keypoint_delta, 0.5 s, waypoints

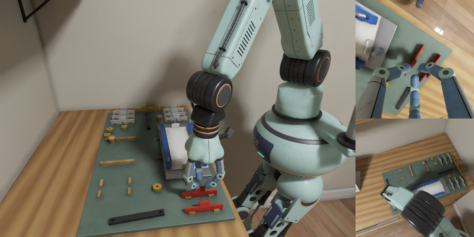R 69 424 457, 0 100 0, 15 0 -99, 19, tips 0 -18 146, 15 9 147, -15 8 147. Base. Camera 1353, 1 47 88, 100 -2 0

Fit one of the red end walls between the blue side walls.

R499527500503499502503499502t500500500i500500500m500500500
